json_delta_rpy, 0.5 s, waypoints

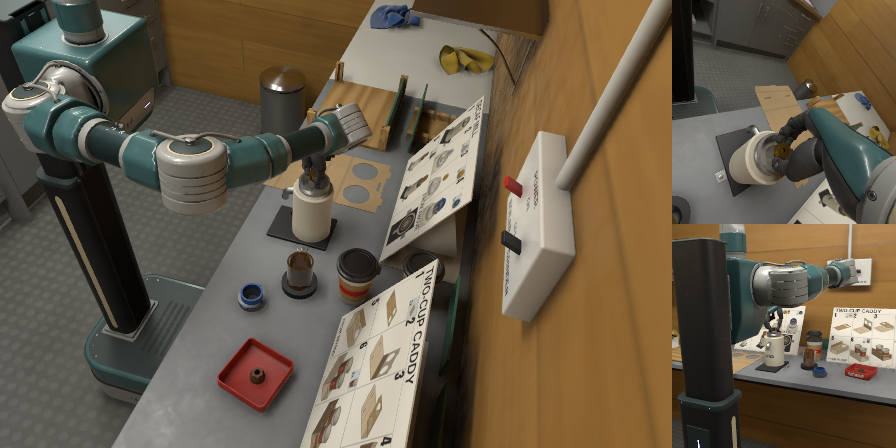R 487 76 190, -1 -1 -100, -62 79 0, 22, tips 15 28 125, 24 63 125, 6 66 125, -10 43 56, -22 42 51. Base. Camera 689 -745 912, -12 68 -72, 96 25 8

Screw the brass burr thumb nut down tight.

{"arm": {"position": {"x": 0.1, "y": 0.4, "z": -0.9}, "rotation": {"roll": 0.4, "pitch": 0.2, "yaw": 64.8}, "grip": 0.38, "thumb": {"thumb_x": -0.1, "thumb_y": -6.7, "thumb_z": -0.7}, "index": {"index_x": 0.0, "index_y": 8.5, "index_z": 0.0}, "middle": {"middle_x": 0.0, "middle_y": 6.2, "middle_z": 0.0}, "ring": {"ring_x": 0.1, "ring_y": -3.2, "ring_z": 7.0}, "little": {"little_x": 1.1, "little_y": -3.6, "little_z": 6.4}}, "base": {"forward": 0.0, "left": -0.1, "turn_left": 0.0}}
